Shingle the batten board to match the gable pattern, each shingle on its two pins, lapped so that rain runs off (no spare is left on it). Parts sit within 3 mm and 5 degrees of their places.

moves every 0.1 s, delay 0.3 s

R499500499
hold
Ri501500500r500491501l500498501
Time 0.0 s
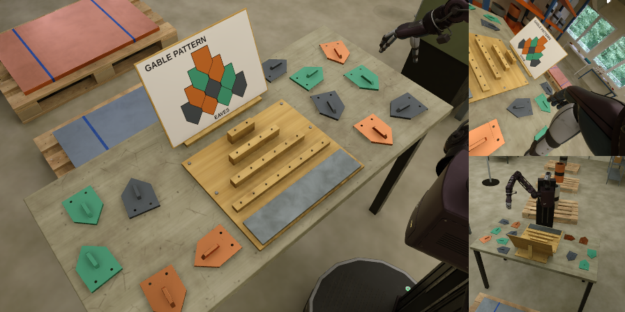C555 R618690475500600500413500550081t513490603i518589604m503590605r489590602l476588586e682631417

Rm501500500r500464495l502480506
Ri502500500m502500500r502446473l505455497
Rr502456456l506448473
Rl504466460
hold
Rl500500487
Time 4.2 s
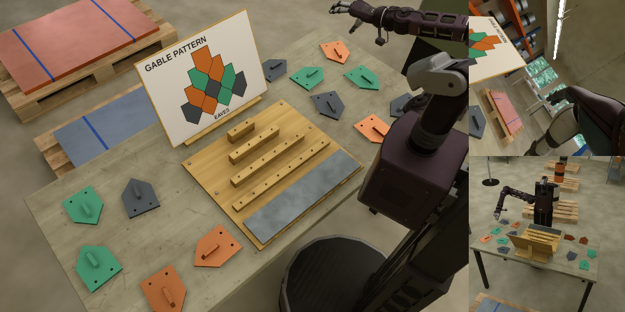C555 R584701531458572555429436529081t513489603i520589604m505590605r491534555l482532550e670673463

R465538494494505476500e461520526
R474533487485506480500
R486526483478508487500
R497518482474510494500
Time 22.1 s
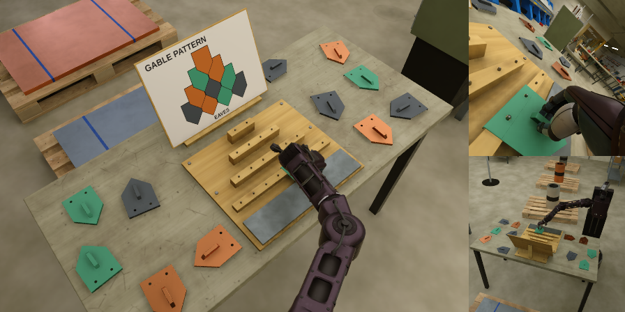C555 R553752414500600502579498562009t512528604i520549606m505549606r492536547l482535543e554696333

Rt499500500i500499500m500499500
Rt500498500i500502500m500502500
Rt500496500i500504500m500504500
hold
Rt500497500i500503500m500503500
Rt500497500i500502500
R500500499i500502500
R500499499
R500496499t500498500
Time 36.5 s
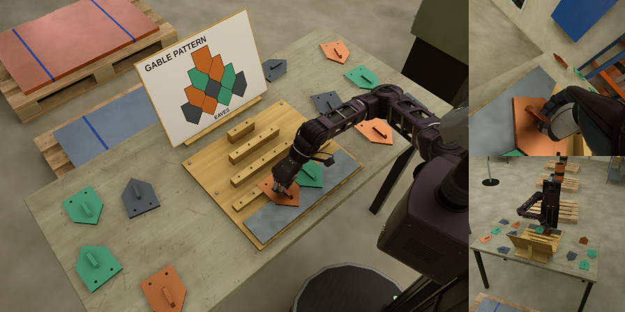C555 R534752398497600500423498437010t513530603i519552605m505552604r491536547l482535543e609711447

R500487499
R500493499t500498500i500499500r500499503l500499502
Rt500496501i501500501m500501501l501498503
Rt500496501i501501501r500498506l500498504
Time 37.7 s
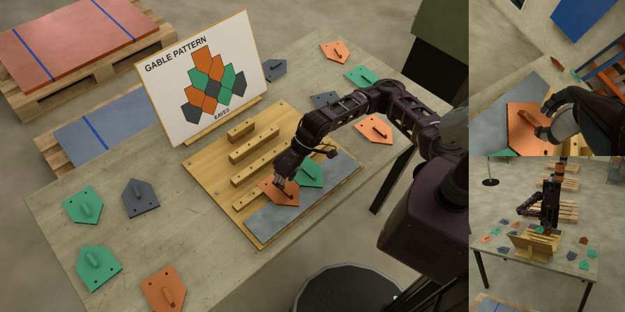C555 R535741401498600500422498437024t513521605i520558605m505558605r491534554l482533548e610705449

R529496554500507499500l500500501
R529499554500507499500l501500501
R528500553500507499500
R529499554501507499500l501500501
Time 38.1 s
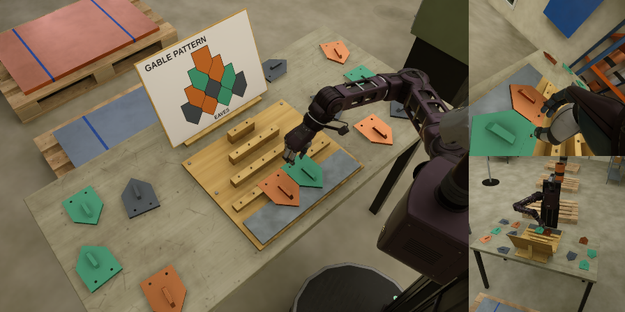C555 R547736423498600500416498446025t513521605i520558605m505558605r491534555l482533549e628699452

R529499555501507499500l500500501
R528500554500507499500
R528500555500507499500
R529500555501507499500
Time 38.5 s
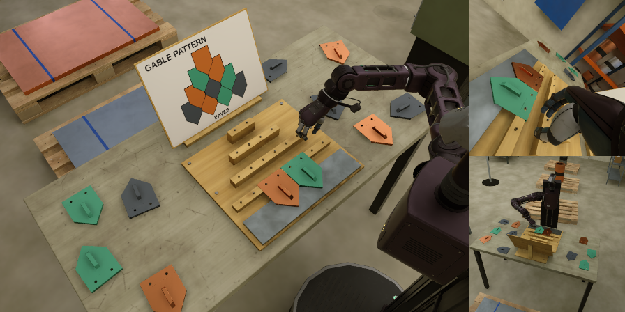C555 R559736446499600500411499454025t513521605i520558605m505558605r491534555l482533550e643694450

R529500554501507499500e511492497
R529500554500507499500e504495499
R528504555500507499500e499499500
R526510550501506499500
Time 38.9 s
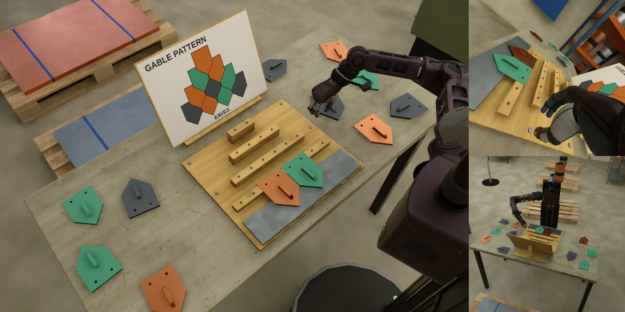C555 R570736466500600500407499462025t513521605i520558605m505558605r491534555l482533550e650691448

R519516537501505499500
R513520523501504499500
R506518511
R502512504
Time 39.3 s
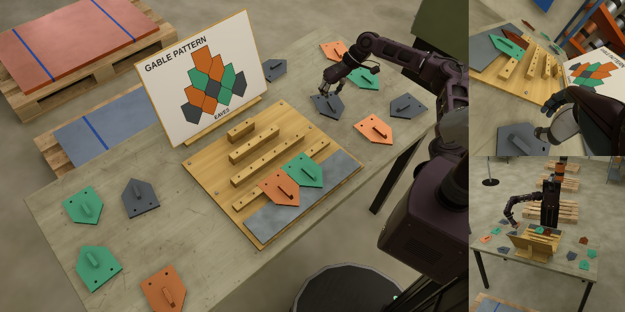C555 R580740487500600500404500470025t513521605i520558605m505558605r491534555l482533550e648692449

R499506500
hold
hold
R500500498
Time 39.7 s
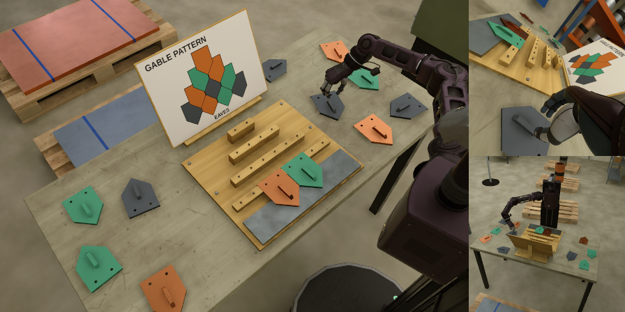C555 R582745490500600500404500472025t513521605i520558605m505558605r491534555l482533550e646694449

hold
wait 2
R500510498
R501522497500499501500t500501500
R501527497t500506499i500498500m500498500l500500499
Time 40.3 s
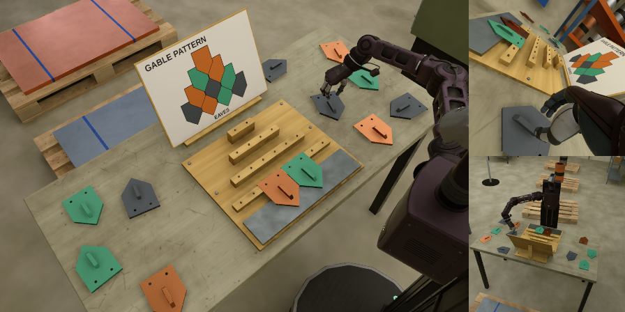C555 R582746490501600500404501472025t513521605i520558605m505558605r491534555l482533550e646694449

R500523498t500503500i500497500m500496500l501500500
R500517499t500505499i500498500m500498500
R500510499t500499500i500498500m500498500
Rt500505499i500497499m500498499
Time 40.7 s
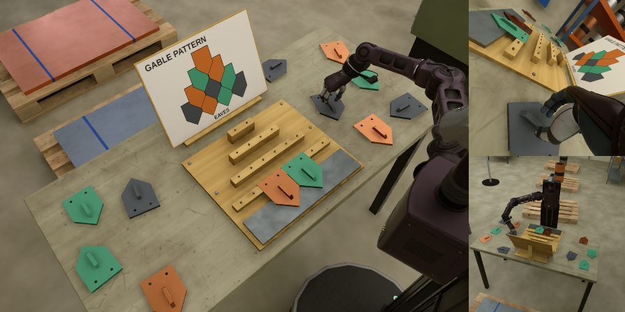C555 R582755489500600500404500471020t513524604i520556605m505557605r491534555l482533550e645697449

Rt501509498i499495499m500496499r500500497l500500498
Rt501513496i499494498m500494498
R499501499t502513496i499495499m500495498
Rt501511496i500494498m500495498r500500498l501500498
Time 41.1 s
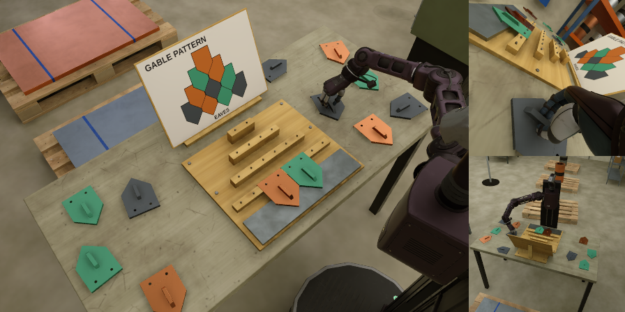C555 R583758489500600500404500471011t513529603i519552604m505553604r491534554l482533549e645698449

Rr500500498
R499499499r500500498l501500498
R499494499t501511496r500500498l500500498
R499487499r500500498
R500475499
R500467498m499495498r500501498l500501498
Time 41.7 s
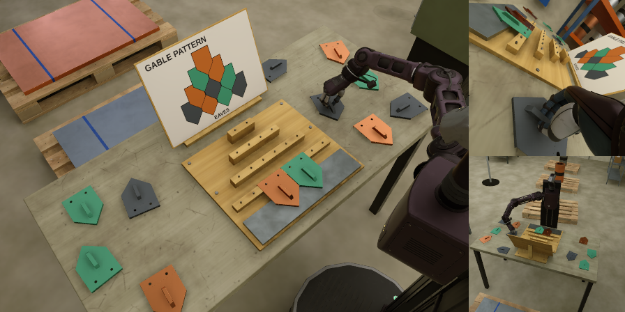C555 R582758489500600500404500471008t513531603i520551604m505551604r492534551l483533546e645698449

R501467499
R500473499
R500485499
Ri499494498r500501499l500501499
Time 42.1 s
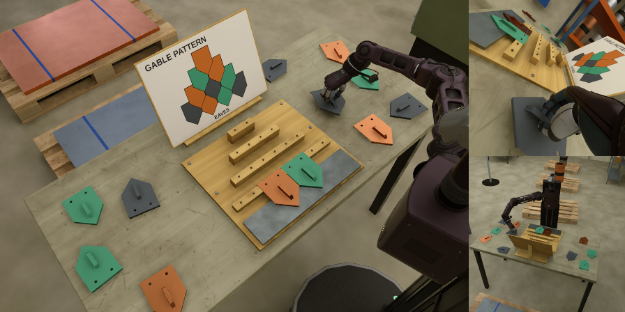C555 R582748489500600500404500471008t513531603i520551604m505552604r492534549l482534544e647694449

hold
hold
R496491494
R492484488500499500500
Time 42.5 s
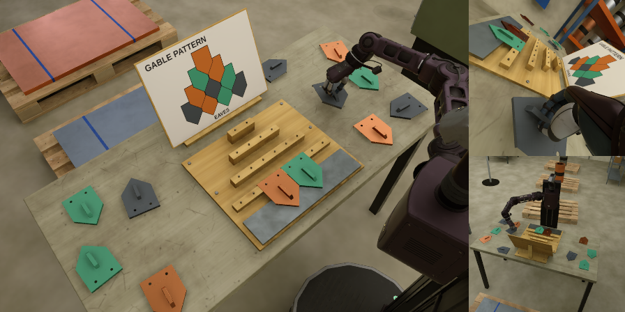C555 R582743489500600500404500471008t513531603i520551604m505551604r492535547l482535543e648693449

R484483475500497500500
R476487462500496500500
R469491450500495500500e502495500
R466495445500495501500
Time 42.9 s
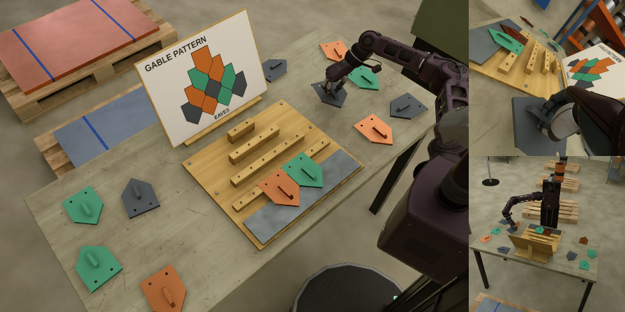C555 R579738484500600500405500470008t513531603i520551604m505551604r492536547l482535543e649692449

R464498442500494501500
R463499442500494501500
R462499442500494500500
R463499442500494500500
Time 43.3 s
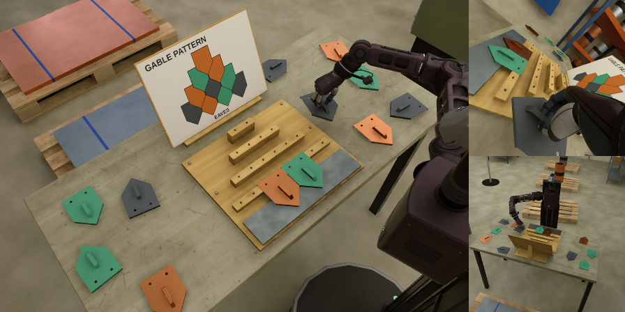C555 R566736463499600501407500463008t513531603i520551604m505551604r492536547l482535543e648691449

R464499442500494501500
R464500442500494501500e464508505
R463499442500494501500
R463499442500494501500
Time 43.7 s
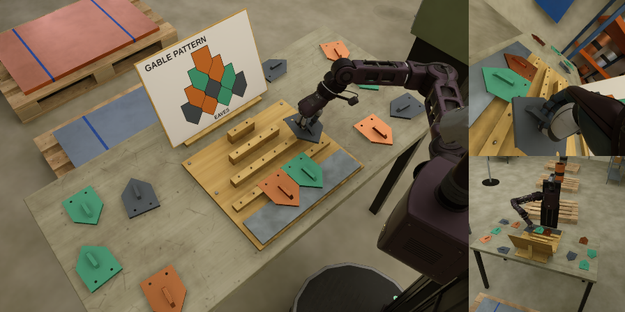C555 R551736440499600501411500455008t513531603i520551604m505551604r492536547l482535543e637696451

R464499442500494501500
R464499443500494500500
R464499443500494500500
R464501443500494501500
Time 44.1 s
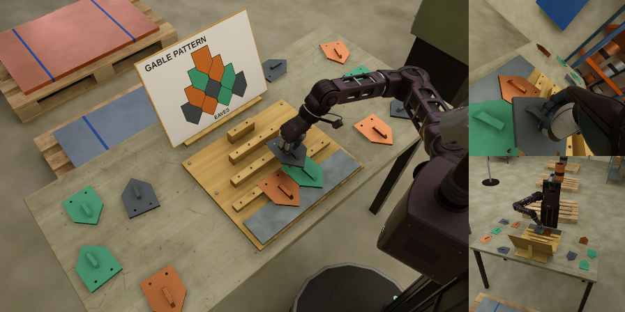C555 R536736417498600501415499448008t513531603i520551604m505551604r492536547l482535543e617700452

R465505444500495501500
R468511448500495501500e452508477
R476519461500496501500
R485524475500497501500
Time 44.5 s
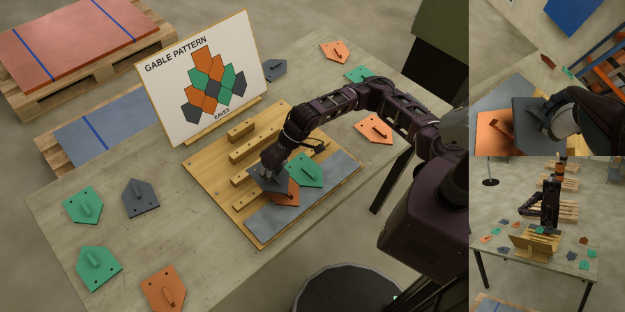C555 R521737394498600501419499441008t513531603i520551604m505551604r492536547l482535543e594704445

R494521488
R499513496
R500506499
R500503500
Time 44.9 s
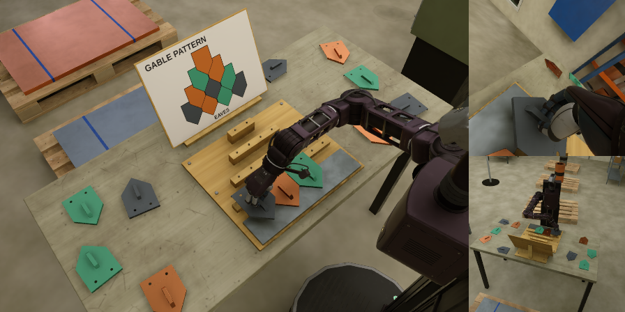C555 R513745382498600501422499438008t513531603i520551604m505551604r492536547l482535543e584709438

hold
hold
hold
R502504498
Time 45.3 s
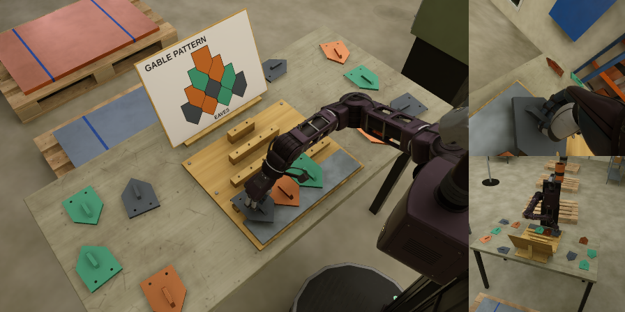C555 R513747382498600501422499438008t513531603i520551604m505551604r492536547l482535543e584710438

R502508498
R502510498
R501509499
R500507499501500501500
R500505499
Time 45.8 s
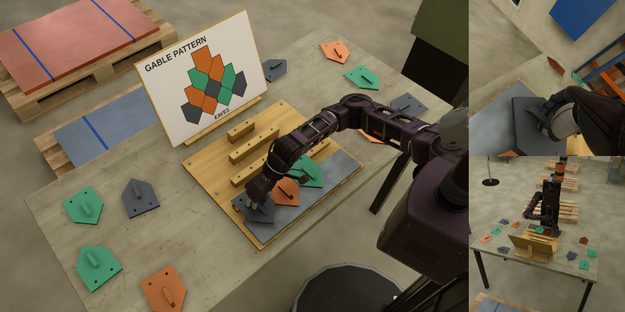C555 R514750382498600501422499438008t513531603i520551604m505551604r492536547l482535543e585711438

R500503499
R500503499
hold
hold
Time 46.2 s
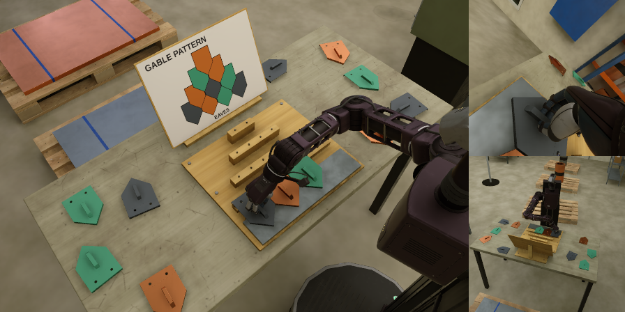C555 R514752382497600502422498438008t513531603i520551604m505551604r492536547l482535543e585713438

Ri498493498
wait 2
R499500499
R498500498
hold
R499501498
hold
R500502499
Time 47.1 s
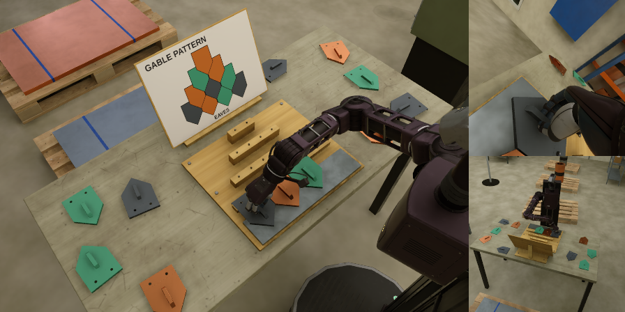C555 R514752382497600502422498438008t513531603i519551604m505551604r492536547l482535543e585713437

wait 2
Rt501506498i500497499m500498499
Rt500499500i500499500m500499500
R500500499i500501500m500501500
R500498499
R500493499
R500487499
R500479499t500497500i500504500m500504500
R500470499t500495500r500500501l500500501
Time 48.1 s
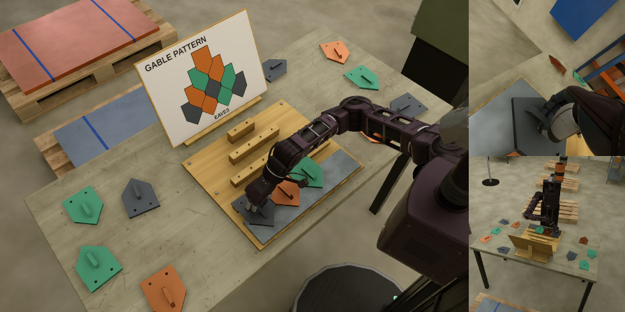C555 R514752382497600502422499438011t512529603i519552604m505552604r492536547l482535543e585712437

R500469499t500493501i501504501m500504501l500499503
R500476499i501503501r500499505l500498505
R500486498t500496501m501502501r500499504l500499503
hold
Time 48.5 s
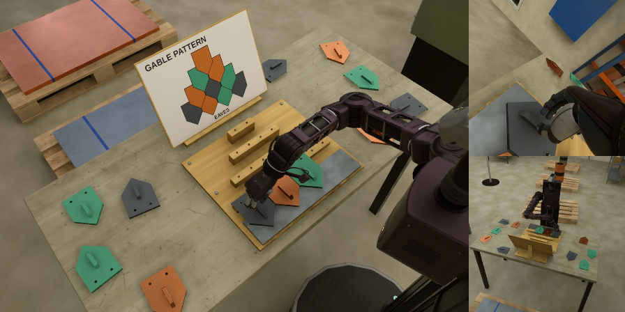C555 R514742382497600502422498438017t512526603i519555604m505556604r492536548l482535543e583707439

Ri500501500r500500502l501500501
hold
Rr500500502
Rl500500501 B500499499
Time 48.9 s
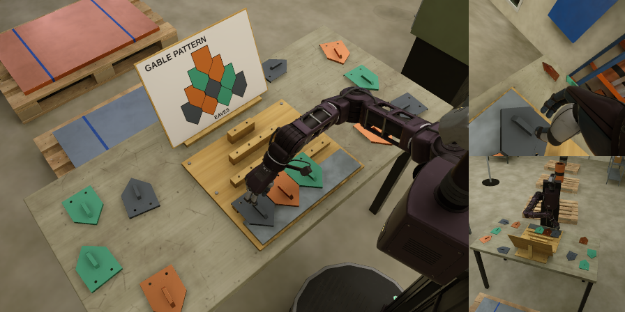C555 R514737382497600502422498438024t512521604i520558605m506558605r492534552l482533547e582705439

Rr500500502l500500501 B500496493
Rl500500501 B500489480
Rl500500501 B500481465
Rr500499501l500500501 B499474452
B498469442
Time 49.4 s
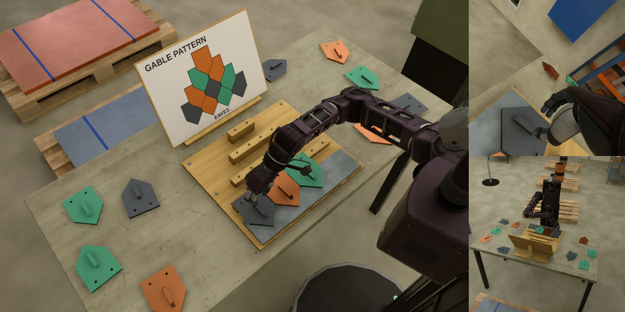C555 R515737384497600502421499439024t512521604i520558605m506558605r492534554l482533548e586705441

Rl500500501 B498464433
B498461429
R501499499 B497460427
B497461427
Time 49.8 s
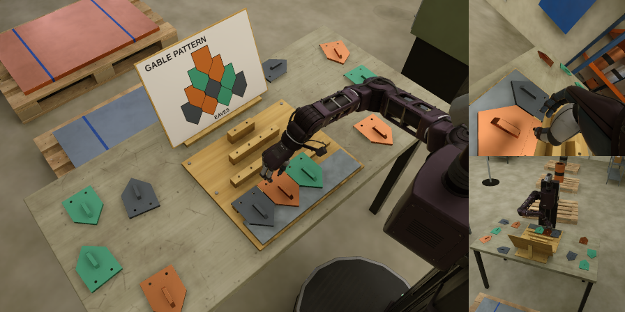C555 R535737412497600502411499454024t512521604i520558605m506558605r492534556l482533550e613705454

B498464432
B498468441
B499473451
B499480463
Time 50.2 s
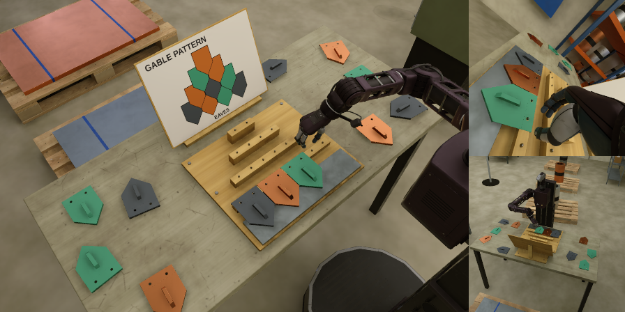C555 R562737437497600503404498472024t512521604i520558605m506558605r492534556l482533550e651705464

B500488477
hold
hold
hold
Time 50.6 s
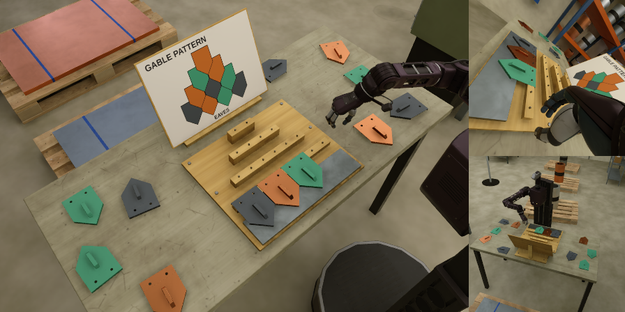C555 R584737451498600503401498486024t512521604i520558605m506558605r492534556l482533550e671705466

hold
hold
hold
hold
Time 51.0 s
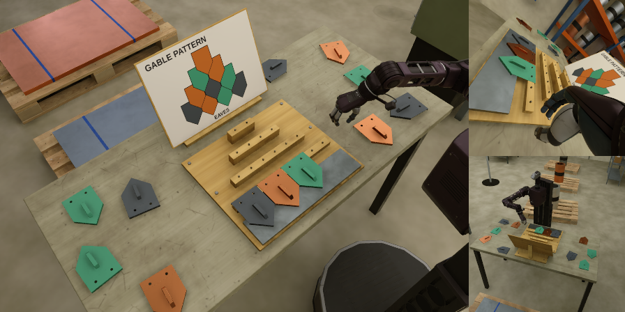C555 R583737451498600503401499486024t512521604i520558605m506558605r492534556l482533550e671705466

R500500499500501500500
R508499504500504500500
R518499509500509500500
R530500516500516500500
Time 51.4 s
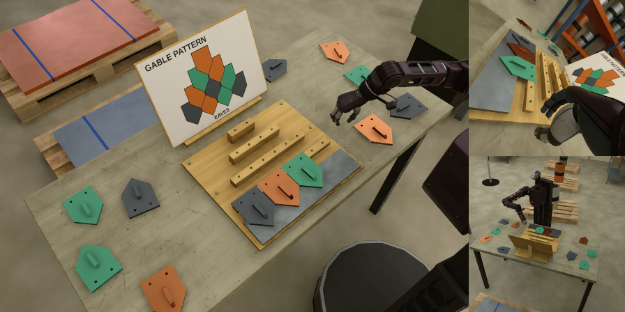C555 R583737451498600503401498486024t512521604i520558605m506558605r492534556l482533550e672705466

R540500521499521500500
R549499526499525499500
R554499529499528499500
R556499531499530499500
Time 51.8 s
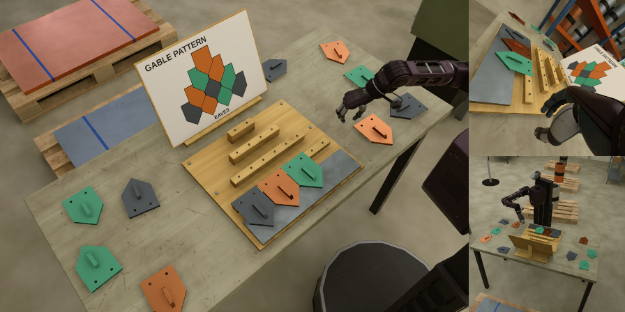C555 R595737458498600503400498506024t512521604i520558605m506558605r492534556l482533550e684705465

R556499531499530499500
R557499531500530500500
R557500531500530500500
R556504531499529500500e539487478
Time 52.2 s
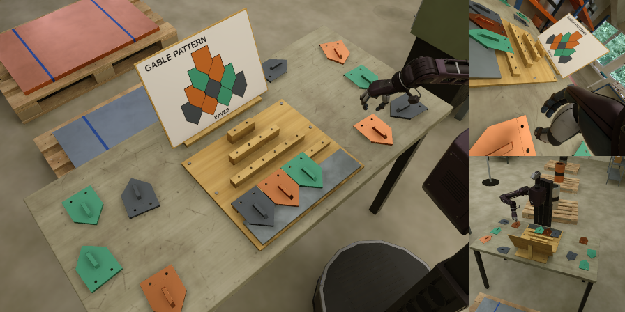C555 R615737469500600502409499541024t512521604i520558605m506558605r492534556l482533550e705703460

R552509529499527500500e533487479
R539516522500521499500e524495483
R526521514500514499500
R512519506500507499500
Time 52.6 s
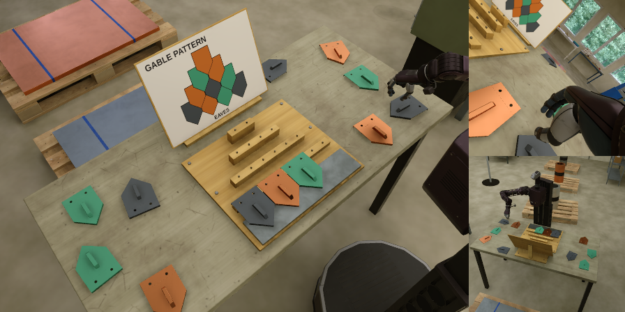C555 R638738482499600500433499574024t512521604i520558605m506558605r492534556l482533550e722699451

R504512502
R499506500
R499503499500500500500
hold
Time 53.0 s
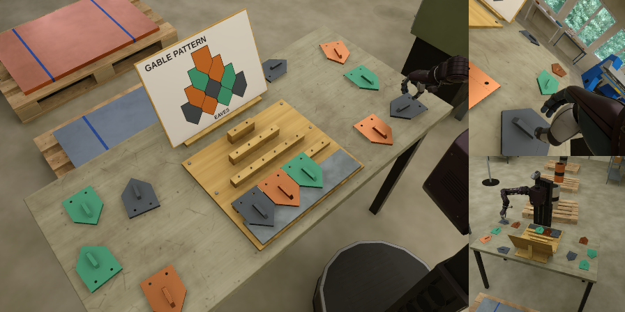C555 R648745487500600500447500585024t512521604i520558605m506558605r492534556l482533550e725700448

hold
hold
R499510498
R499521497500499500500
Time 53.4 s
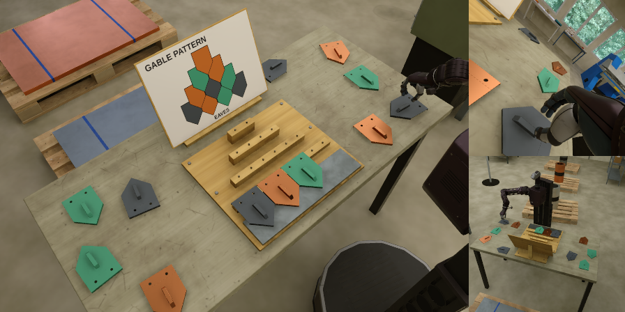C555 R648746487500600500448500585024t512521604i520558605m506558605r492534556l482533550e725700448

R499527497t501505499i500497499m500498499r500500499l500500499
R500524499t500503500i500497500m500497500r499500500l501500500
R500517499t501504500i500498500m500498500r500500499
R500510499t501508498i499496499m499496499r500500498l500500498
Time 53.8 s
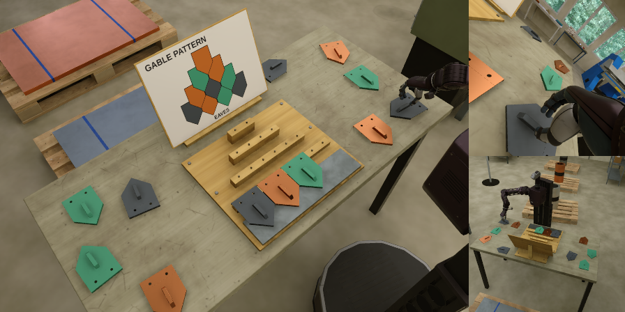C555 R648753486500600500447500585023t512522604i520557605m506558605r492533556l482533550e725703447

R499504500t500501500i500499500m500499500r500501500l500499500
Rt500506498i500497499m500497499r500500499l500500499
Rt501510497i500495499m500495498r500500498l500500498
Rt501512496m500494498l501500498
